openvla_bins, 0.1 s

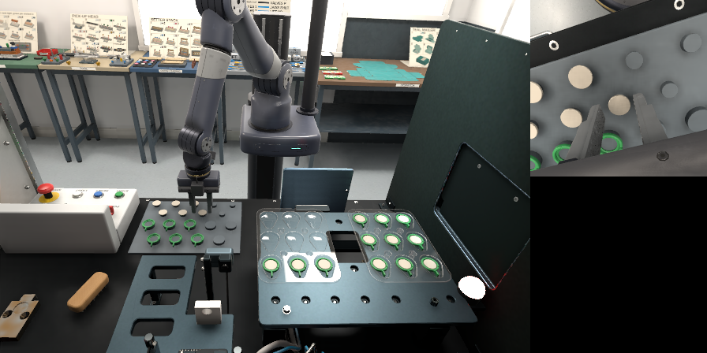R -187 94 944, -4 83 55, 100 1 5, 35. Base. Camera 646, 4 -83 -56

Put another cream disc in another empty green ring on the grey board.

128 129 129 128 128 128 82 128 128 128
